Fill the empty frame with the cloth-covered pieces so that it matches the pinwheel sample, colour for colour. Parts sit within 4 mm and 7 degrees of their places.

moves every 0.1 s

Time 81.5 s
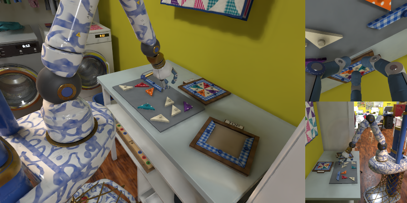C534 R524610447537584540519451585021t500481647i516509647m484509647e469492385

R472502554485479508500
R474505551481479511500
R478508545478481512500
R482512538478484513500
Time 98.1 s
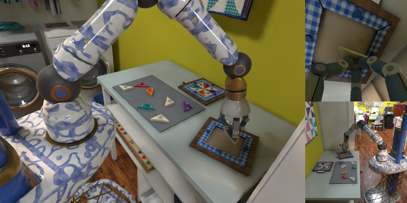C534 R580615366518598495571483432009t500487646i512506646m490506646e497508381

R516514483507497521500
R511512489505498513500
R505508495503499506500
R502505499501500502500i494498497
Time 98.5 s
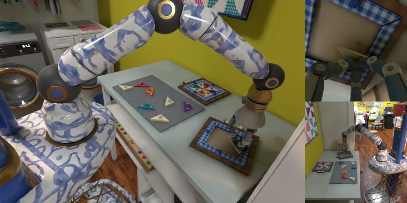C534 R583619362500600501574501433009t500487646i512506646m490506646e510522373

R500502500
hold
hold
R500502500
R500505500
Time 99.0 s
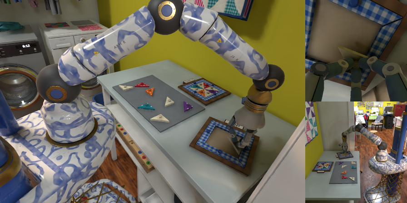C534 R583620362500600501574500433009t500487646i512507646m490506646e511523373

R500506500
R500506500
R500507500
R500508500
